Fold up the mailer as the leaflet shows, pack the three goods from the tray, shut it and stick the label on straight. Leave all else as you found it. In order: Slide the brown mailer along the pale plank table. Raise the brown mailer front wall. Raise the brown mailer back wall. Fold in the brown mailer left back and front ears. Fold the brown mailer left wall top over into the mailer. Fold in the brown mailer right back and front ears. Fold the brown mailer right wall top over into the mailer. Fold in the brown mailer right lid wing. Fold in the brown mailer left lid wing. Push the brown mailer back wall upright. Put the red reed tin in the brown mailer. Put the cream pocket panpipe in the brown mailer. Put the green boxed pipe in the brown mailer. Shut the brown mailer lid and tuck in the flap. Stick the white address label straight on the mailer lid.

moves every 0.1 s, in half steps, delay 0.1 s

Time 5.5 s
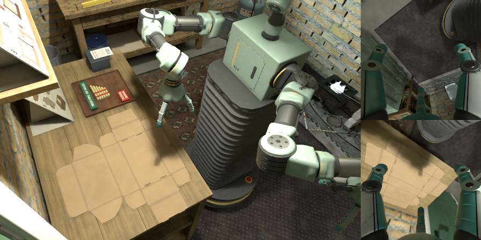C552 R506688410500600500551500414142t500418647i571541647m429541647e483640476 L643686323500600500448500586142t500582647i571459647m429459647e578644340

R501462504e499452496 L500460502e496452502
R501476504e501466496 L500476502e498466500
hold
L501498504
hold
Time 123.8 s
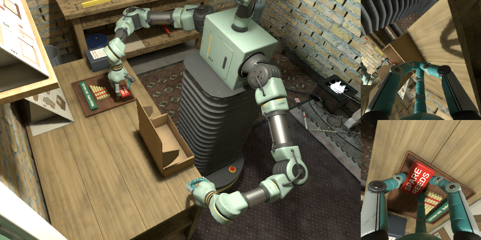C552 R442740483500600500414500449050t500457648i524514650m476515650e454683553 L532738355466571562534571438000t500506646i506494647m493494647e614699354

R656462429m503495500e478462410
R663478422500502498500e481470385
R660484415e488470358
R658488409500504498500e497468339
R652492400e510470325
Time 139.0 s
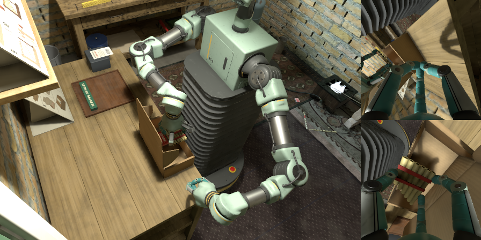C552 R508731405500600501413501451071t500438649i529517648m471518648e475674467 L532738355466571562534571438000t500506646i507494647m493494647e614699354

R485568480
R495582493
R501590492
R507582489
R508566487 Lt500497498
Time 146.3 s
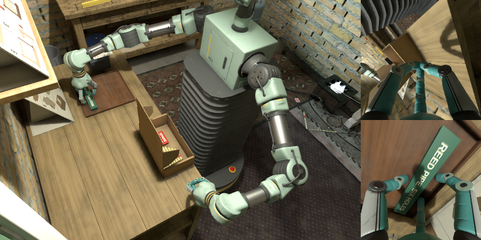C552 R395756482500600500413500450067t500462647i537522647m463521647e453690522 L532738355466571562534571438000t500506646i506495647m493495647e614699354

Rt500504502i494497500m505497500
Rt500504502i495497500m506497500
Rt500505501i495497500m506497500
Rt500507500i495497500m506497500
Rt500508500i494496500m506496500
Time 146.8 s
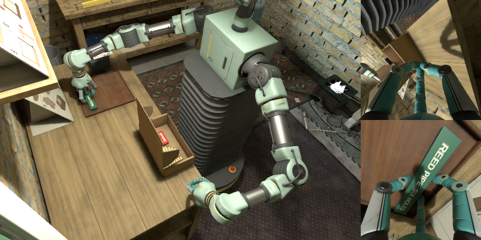C552 R395755482500600500413500450051t500468650i529517647m470517647e453690522 L532738355466571562534571438000t500506646i506495647m493495647e614699354

Rt500508500m506496499
Rt500509499i494495499m507494498
Rt500510498i493493498m507493498
Ri494491497m506491497
Ri495490497m505490497
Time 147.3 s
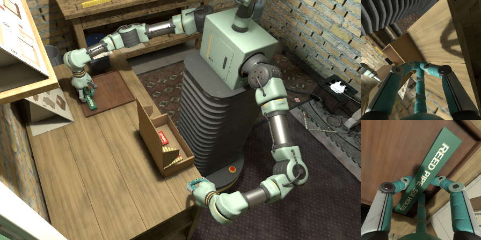C552 R395755482500600500413500450042t500470651i524516647m476516647e453690522 L532738355466571562534571438000t500506646i506495647m493495647e614699354

Ri496490497m504490497
hold
R502486504
R502452504
R516416498
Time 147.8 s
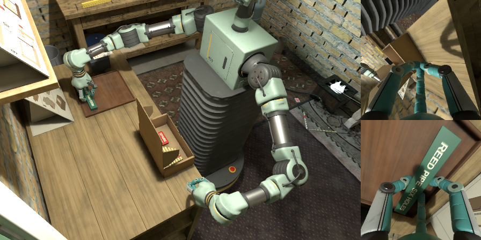C552 R395755482500600500413500450039t500469652i522514646m478514646e453690522 L532738355466571562534571438000t500506646i506495647m493495647e614699354

R545394490
R582400481
R617420473
R645448467
R661468463500502498500
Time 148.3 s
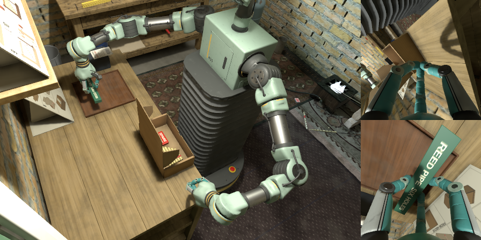C552 R406736479499600500413499450039t500468652i522513646m478513646e451683534 L532738355466571562534571438000t500506646i506495647m493495647e614699354

R667480462
R668486460
R668490458
R665492454
R665494452e493478442
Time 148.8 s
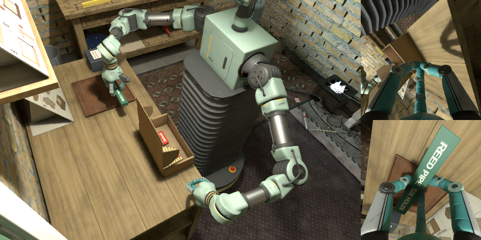C552 R441730470499600500413499451039t500468652i522513646m478513646e451679540 L532738355466571562534571438000t500506646i506495647m493495647e614699354

R663494449e494480422
R662496447e496478406
R660496445e500474391
R658498445e508472376
R658498441500502498500e517474365
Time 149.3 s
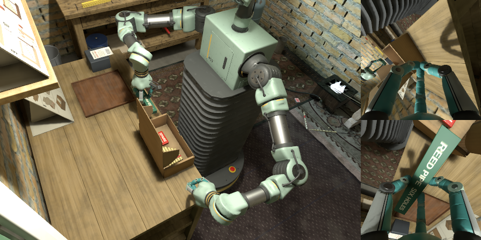C552 R476729459499600500413499451039t500468652i522513646m478513646e450674524 L532738355466571562534571438000t500506646i506495647m493495647e614699354

R645500421e534480344
R623502377e554488326
R587506335e572498323
R548510308e584512338
R508518315e582526370
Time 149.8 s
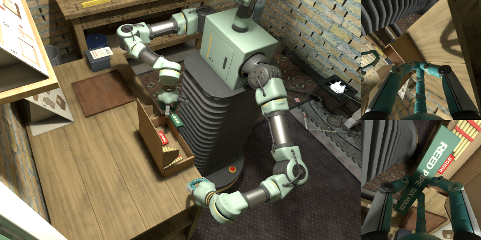C552 R505729438500600500412500452039t500468652i522513646m478513646e459671490 L532738355466571562534571438000t500506646i506495647m493495647e614699354

R471532357e562538417
R454542409e540544454
R460546457
R478552487
R492568499
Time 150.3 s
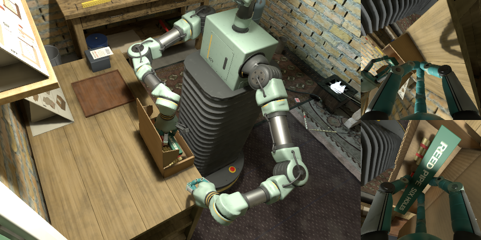C552 R502735409500600501412501452039t500468652i522513646m478513646e472679472 L532738355466571562534571438000t500506646i506495647m493495647e614699354

R496578502
R498574502
R501560504
R501542504
R501526504e508522501
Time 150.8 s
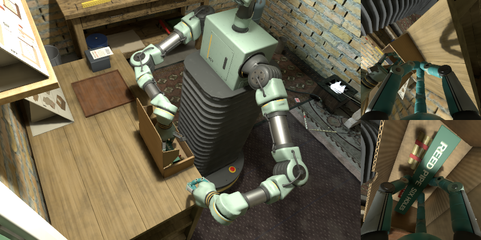C552 R501749408500600500412500452039t500468652i522513646m478513646e474690473 L532738355466571562534571438000t500506646i506495647m493495647e614699354

hold
R500506502
hold
hold
Rt500500499i505503500m495503500
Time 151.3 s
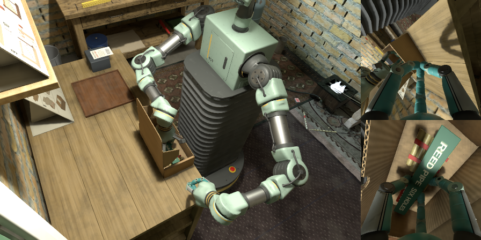C552 R501752408500600500412500452039t500468652i522513646m478513646e474693474 L532738355466571562534571438000t500506646i506495647m493495647e614699354

Rt500496498i504502499m496502499
Rt500496498i504502499
Rt500496498i505502499m495502499
Rt500492500i503501501m496502501
Rt500494499
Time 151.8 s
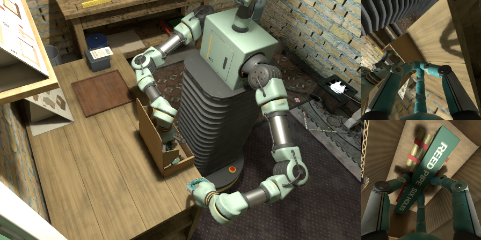C552 R501752408500600500412500452050t500463649i527516645m473516645e475693474 L532738355466571562534571438000t500506646i506495647m493495647e614699354

Rt500495498i500500501
hold
Rt500500498
hold
hold
R500464502t500509500i497498500m504497500 L479492495507488489500
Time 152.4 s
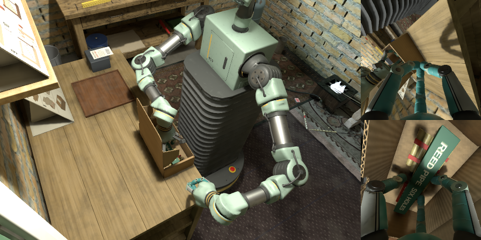C552 R501752408500600500412500452056t500458647i528516646m471517646e475693474 L532738355466571562534571438000t500506646i506495647m493495647e614699354

R502424502500498500500t500512500 L458484485515476478500
R509386509t500509500i499500500m501499500 L435480482524464467500
R516368518498498498500t500505498i491495497m509495497e477392495 L425482484527458460500
R519360526489500493500t500503500i499500500m501499500e468398516 L420486490529456458500
R518356528480500488500t500505499i495497499m505497499e460412537 L423490496531454456500
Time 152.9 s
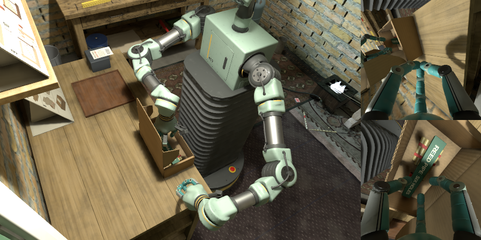C552 R503733409500600499413500451039t500470646i522513645m477513645e471680473 L521735352466568565559569458000t500506646i506495647m493495647e603698352

R512354527470500484500t500501501i503502502m497502502e458428550 L428494503531454456500
R507352521465500480500i503501501e457444560 L433498511531454456500
R498348512463500479500 L438506518528454454500
R488346504463500479500 L439518526528456454500
R473362493467500478500e479464541 L438534536528456452500
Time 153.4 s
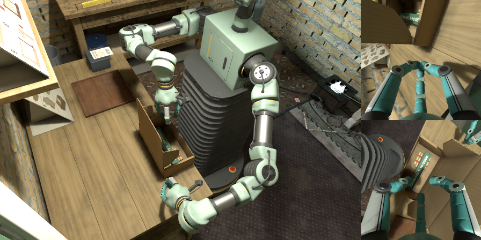C552 R504701413513596476413500451041t500471647i525514647m475514647e462665484 L506734353466564569587549498000t500506646i506495647m493495647e587697351

R455382482473500479500e486478530 L435546547528458452500
R421414464482500482500e495490511 L435554555528458450500
R393442451490500485500e506490487 L434558563528458450500
R397478451 L435558573528458450500
R420504462 L438556583528458452500
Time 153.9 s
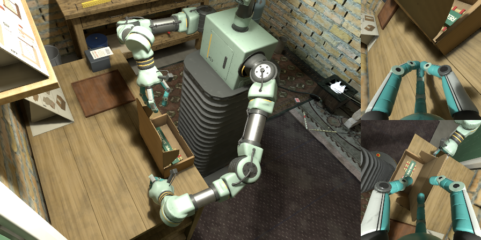C552 R490679405526589462413504451041t500471647i525514647m475514647e459660489 L492744363467561572593511534000t500506646i506495647m493495647e574700355

R457512479 L444546596525466458500
L449538605522474467500
R496504502 L461526600517484478500
L471518584512490486500
L485508552507496493500
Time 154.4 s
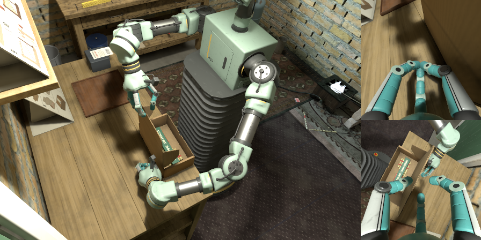C552 R482680401527588461413505451041t500471647i525514647m475514647e460661487 L480753383467557575583480552000t500506646i506495647m493495647e566706361

L493504527
hold
hold
hold
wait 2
R501500504
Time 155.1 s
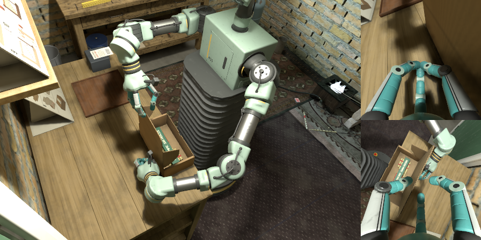C552 R482680401526588461413505451041t500471647i525514647m475514647e460661487 L478754388467556576582477552000t500506646i506495647m493495647e564708362

hold
R501498504
hold
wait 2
R503536508t500505500i496498500m504497500 L499502520
R505570509m505497500 L497502537
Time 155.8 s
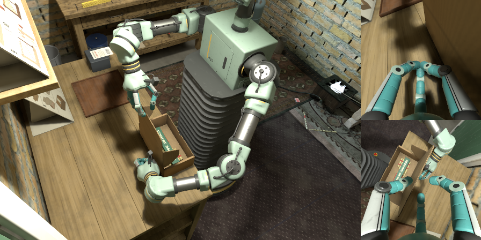C552 R482680401526588461413505451041t500472647i525514647m475514647e460660487 L478754388467556576582477552000t500506646i506495647m493495647e564708362

R505594509t500505500i496498500m505497500e497576508 L497502537
R505590507t500505500i495498500m505497500 L497502523
R505572505t500505500i496498500m505497500
R504550503t500505500i496497500m505497500
R504528503t500505500i496497500m505497500
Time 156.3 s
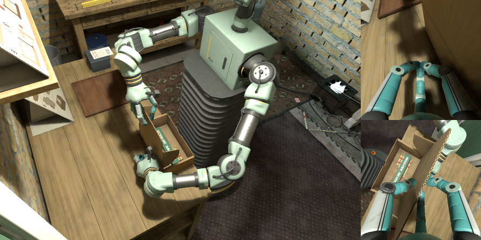C552 R483697402527588461413505451025t500480647i518511647m483510647e460674489 L477754392467556576582477552000t500506646i506495647m493495647e565710363

R502512504t500505500i496497500m505497500
Rt500505500i495498500m506497500
Rt500505500i495498500m506497500
Rt500505500i495498500m506497499
R502500504497500504500t500506500i495497500m506497499
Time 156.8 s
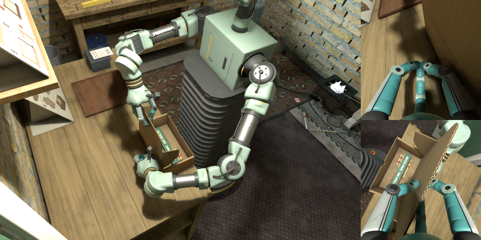C552 R483699402526588461413505451009t500488647i512507647m490506647e460676489 L478754392467556576582477552000t500506646i506495647m493495647e565710363

R511500509487500522500t500501499i495497499m503498499
R520502514475500544500i495497499m501499499
R529506518463500569500i495496499m500499499e493528525 L502500504
R533510522453500587500i495496500e500542518
R535514522450500593500t500509496i490493494m510493494e513568504
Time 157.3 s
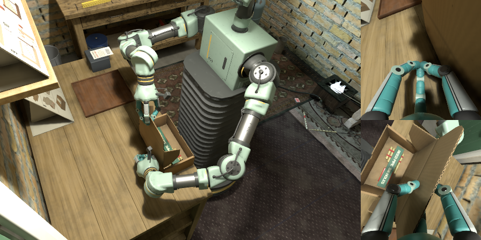C552 R485699403502585448416473453004t500488647i507505647m493505647e459678492 L478754392467556576582477552000t500506646i506495647m493495647e565710363

R535516520448500594500t500518491i480487484m522487485e526598497
R531520518447500592500t500525485i473482474m529483475e540616495
R522524513451500587500t500524485i474483476m528485476e539610505
R515526510452502583500e530586516
R509528509454502581500e517556522
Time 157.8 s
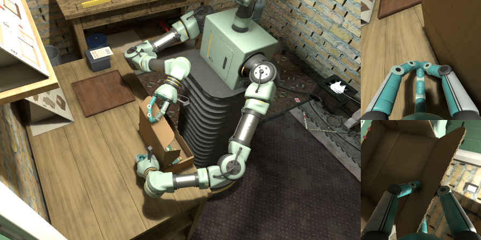C552 R490702406457545422456414475000t500490646i505504646m495503646e464698493 L478754392467556576582477552000t500506646i506495647m493495647e565710363

R507530507456502582500e505530522
R503532506456500582500e500512514
R498534502455500585500e499502504
R494536501451500589500e503500494
R492536499455500587500e508502485
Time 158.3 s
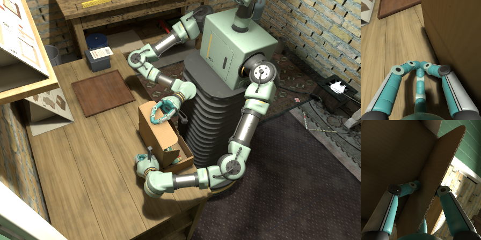C552 R491705406446487417512401507000t500490646i505504646m495503646e466706496 L478754392468556576582477552000t500506646i506495647m493495647e565710363

R494532499460498578500i475484477e512504480
R496524501471498556500e510504483
hold
R498508502494500513500
hold
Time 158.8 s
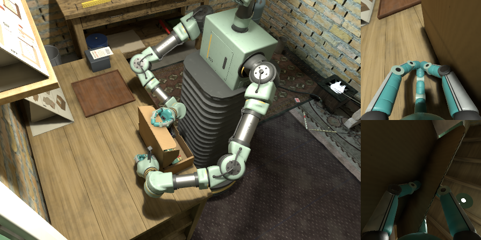C552 R490709406461448424552420529000t500491646i505505646m495503646e469708494 L478754392468556576582477552000t500506646i506495647m493495647e565710363

hold
R498502502501500496500t500521487i476484479m527485478
R507496507516500472500t500510494i487492491m514492491
R518486512529500446500t500499500i500499500m500499500e488494518
R524484515534498435500t500498500i501500500m499500500e490496517
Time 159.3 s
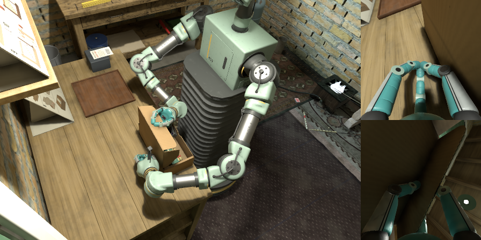C552 R491708406457454422545415525000t500491646i505506646m495504646e469708494 L478754392468556576582477552000t500506646i506495647m493495647e565710363

R522486515532498439500t500497500i502500499m498501499e496500513
R518488512529498446500t500497500i503501499m497501499e499506510
R515488510528500450500t500491500i510504499m490504499e504510503
R515486510526500452500t500483501i520508500m480509500e508514499
R515484510526500452500t500477501i529512499m471514499e513516492
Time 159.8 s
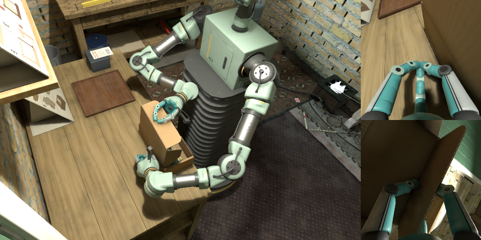C552 R494706408446495416505400503016t500483646i511510646m488508646e468710497 L478754392467556576582477552000t500506646i506495647m493495647e565710363

R515482510526500452500t500474501i535516497m470516499e519520488
R515480510526498452500t500480500i521511500m479512500e525522479
R516476512526498452500t500489500i508505501m491505501e534526469
R518474512526500452500i499500501m499501501e546528454
R518472512526500452500i497499501e559528440
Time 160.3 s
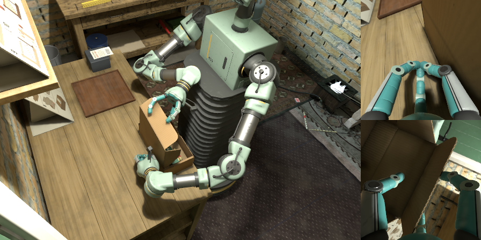C552 R497703410451531419470406483083t500452647i544525646m456525646e473715494 L478754392467556576582477552000t500506646i506495647m493495647e565710363

R520474512526500452500e562518431
R522478513523500457500e534486437
R526476513519500461500e482432452
R528476514518500465500e440388470
R527478519520500467500e427372483
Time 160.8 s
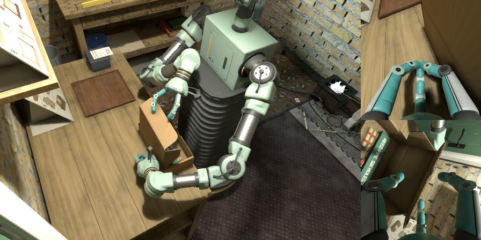C552 R502698412465558426442425468081t500452647i542524647m458524646e482716482 L478754392467556576582477552000t500506646i506495647m493495647e565710363

R527480521520500467500e434376492
R500460502524502465500e439370500
R463430477529504462500e446354503
R441430461537506459500e455350508
R438458458547508458500e472374504
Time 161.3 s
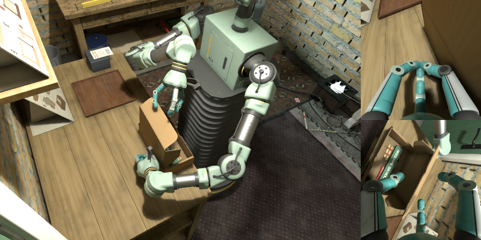C552 R502689412481577439425449458081t500452647i542524647m458524646e468688481 L478754392467556576582477552000t500506646i506495647m493495647e565710363

R444494461549508459500e494412489
R451516462548506464500e513450472
R455526464544502468500
R455528464541500471500
R464522474530500480500
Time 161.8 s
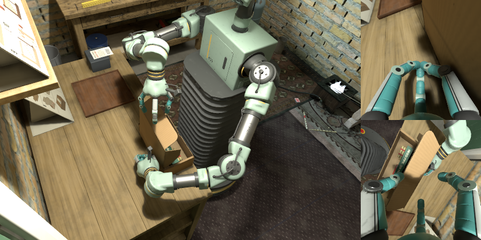C552 R491689404504596472414488450081t500452647i542524647m458524646e466670478 L478754392467556576582477552000t500506646i506495647m493495647e565710363

R480514486517500488500
hold
hold
hold
hold
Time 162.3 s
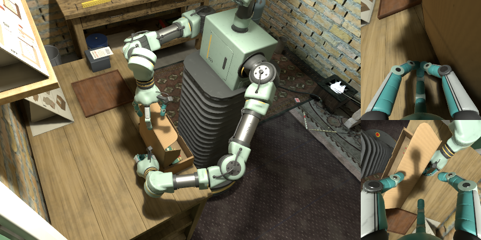C552 R488691401511598482414500449081t500452647i542524647m458524646e469667473 L478754392467556576582477552000t500506646i506495647m493495647e565710363

R501502504
hold
R497514504500502502500
R493532505500504500500
R520552518502502502500e501542504
R563566536502494504500
R591576545507490507500t500500499
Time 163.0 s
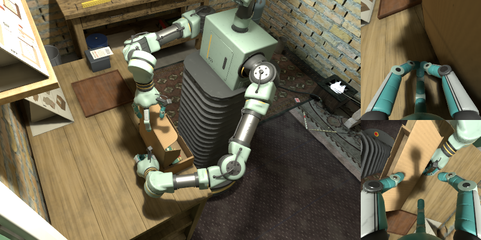C552 R487696402510598482413500450081t500452647i542524647m458524646e469670474 L478754392467556576582477552000t500506646i506495647m493495647e565710363

R591582545511492509500
R576580539510498517500e513526488
R561576532504504530500t500498500e512512486
R546570526497506541500i500499500e510490485
R531562520492510545500m500499500
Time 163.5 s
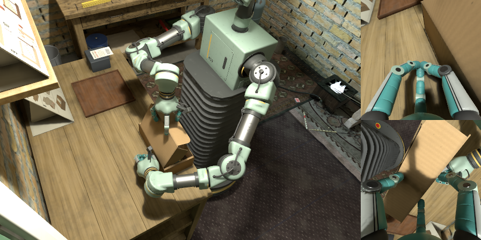C552 R504712410500599488415494447082t500451646i542525647m458525646e470678474 L478754392467556576582477552000t500506646i506495647m493495647e565710363

R516554514493510539500t500502500i498498500m502498500
R505550507496510529500t500506500i493495499m507495500
R494544501t500510500i490493499m510493499
R488542498502504504500t500508499i494495499m506495499
R488538498502502502500t500508500i496496500m505496500e504538503
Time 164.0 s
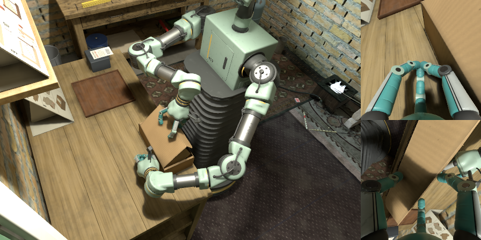C552 R507723412474595484417470454076t500451646i538523646m462523646e473676470 L478754392467556576582477552000t500506646i506495647m493495647e565710363

R494534501499500504500t500505499i499498500m500498500e506534501
R502532504495500509500t500504500i501498501m498498501
R505530505492500513500i502499501m497499501
R507528507492500515500t500504500i503499501
R507524507492500515500t500504500m497499501
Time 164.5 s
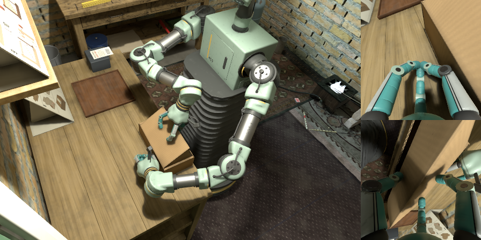C552 R506729412469594483418465455073t500450647i535523646m465523646e474681470 L478754392467556576582477552000t500506646i506495647m493495647e565710363

R507518507493500511500t500504500i503499500
Rm497498500
R501508504498500502500t500504500
R498504502i502498500
hold
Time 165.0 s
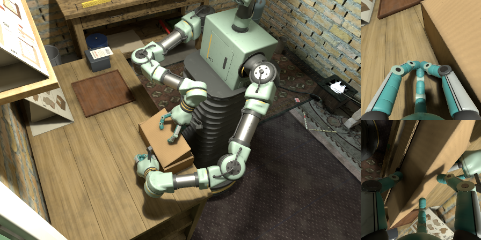C552 R508732413462590479421456457077t500450647i537525646m464525646e475682469 L478754392467556576582477552000t500506646i506495647m493495647e565710363

hold
R500500502512500480500i502498500
R502500502521498463500e490520517
R504502503526498452500m498497500
R504510503526500450500
